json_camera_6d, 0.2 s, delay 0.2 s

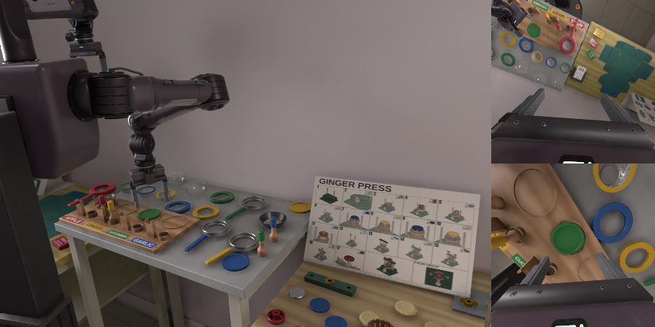R -328 130 1357, 7 94 33, 88 -21 42, 92. L -590 -337 1488, 7 94 34, -97 -2 26, 110. Base. Camera 636, -7 -94 -33
{"right": {"position": [-0.328, 0.130, 1.357], "rotation": [-0.462, -0.264, 0.847, 0.884, -0.212, 0.417], "gripper": 0.092}, "left": {"position": [-0.590, -0.337, 1.488], "rotation": [-0.252, 0.342, -0.905, -0.965, -0.023, 0.260], "gripper": 0.110}, "base": [0.000, 0.000, 0.000]}

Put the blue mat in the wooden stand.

{"right": {"position": [-0.260, 0.128, 1.287], "rotation": [-0.462, -0.262, 0.847, 0.884, -0.212, 0.417], "gripper": 0.092}, "left": {"position": [-0.588, -0.337, 1.487], "rotation": [-0.252, 0.342, -0.905, -0.965, -0.024, 0.259], "gripper": 0.110}, "base": [0.000, 0.000, 0.000]}
